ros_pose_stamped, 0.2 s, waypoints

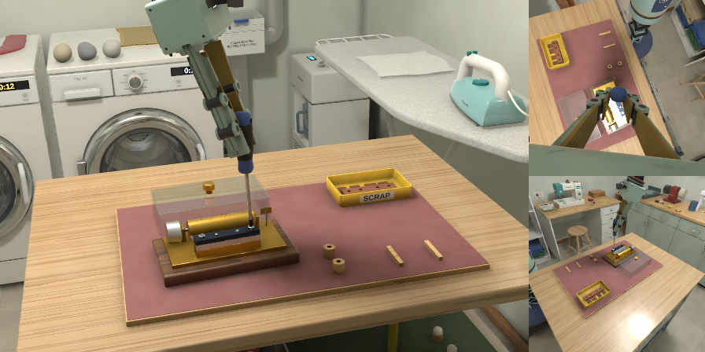R 595 -478 239, -29 15 -95, 44 90 1, 30. Camera 755 580 652, -17 -90 -41, -98 20 -3
pose: {position: {x: 0.5947, y: -0.4779, z: 0.2394}, orientation: {x: -0.221, y: -0.961, z: -0.043, w: 0.159}}
gripper: {position: 0.0304}

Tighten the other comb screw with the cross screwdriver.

pose: {position: {x: 0.5939, y: -0.4794, z: 0.2390}, orientation: {x: -0.218, y: -0.962, z: -0.046, w: 0.156}}
gripper: {position: 0.0000}
